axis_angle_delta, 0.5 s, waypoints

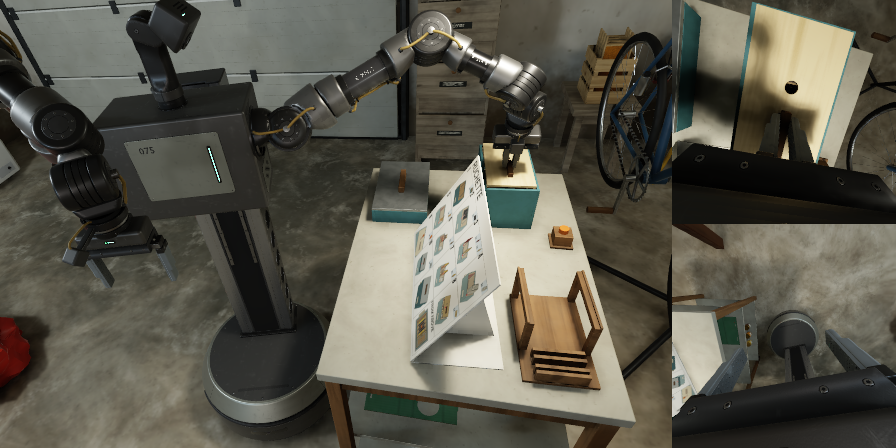R 457 -10 310, 0 0 -100, 0 -100 0, 110. L 3 840 160, -24 6 -97, 24 97 0, 13. Base. Camera 1011 381 846, -77 -3 -64, 4 99 -10

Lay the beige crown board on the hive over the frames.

right position: 0.0 0.0 0.0
left position: 0.0 0.0 -0.8; rotation: 0.00 0.01 1.00 0.5; gripper: 0.0
base: 0.0 0.0 0.0
